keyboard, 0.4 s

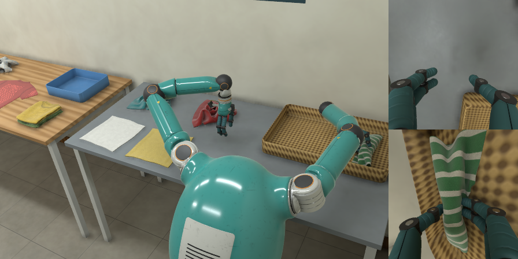R 653 1114 1394, 65 65 -38, -57 76 33, 27, tips 0 -23 145, 12 21 146, -12 22 146. L 51 1014 1475, 1 100 0, 49 0 87, 59, tips 0 39 146, 12 -38 147, -12 -37 147. Base. Camera 1153, -5 56 82, 100 10 0

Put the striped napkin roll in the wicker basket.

R> a2 r2 w1 i3 j5 x15
